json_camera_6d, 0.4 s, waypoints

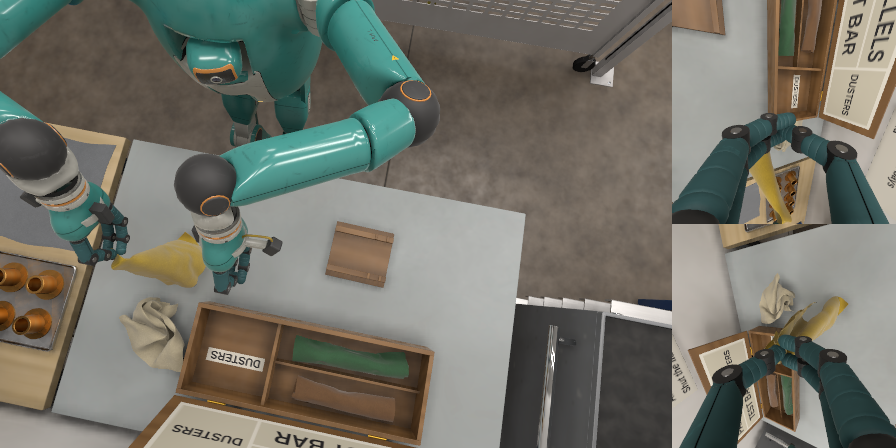R -382 43 636, -8 56 83, 18 -81 56, 0, tips 0 -7 145, 12 2 147, -12 4 146. L -170 86 630, -9 56 82, -18 80 -57, 0, tips 0 3 140, 12 4 142, -12 -4 146. Base. Camera 1804, 0 -17 -99
{"right": {"position": [-0.382, 0.043, 0.636], "rotation": [-0.980, -0.194, 0.036, 0.180, -0.806, 0.564], "gripper": 0.000, "thumb": [0.000, -0.007, 0.145], "index": [0.012, 0.002, 0.147], "middle": [-0.012, 0.004, 0.146]}, "left": {"position": [-0.170, 0.086, 0.630], "rotation": [0.979, 0.199, -0.035, -0.183, 0.802, -0.569], "gripper": 0.000, "thumb": [0.000, 0.003, 0.140], "index": [0.012, 0.004, 0.142], "middle": [-0.012, -0.004, 0.146]}, "base": [0.000, 0.000, 0.000]}

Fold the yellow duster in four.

{"right": {"position": [-0.382, 0.043, 0.636], "rotation": [-0.980, -0.193, 0.036, 0.180, -0.806, 0.564], "gripper": 0.000, "thumb": [0.000, 0.018, 0.130], "index": [0.012, -0.018, 0.134], "middle": [-0.012, -0.015, 0.135]}, "left": {"position": [-0.170, 0.086, 0.630], "rotation": [0.979, 0.199, -0.035, -0.183, 0.802, -0.569], "gripper": 0.000, "thumb": [0.000, 0.008, 0.142], "index": [0.012, -0.007, 0.146], "middle": [-0.012, -0.002, 0.145]}, "base": [0.000, 0.000, 0.000]}
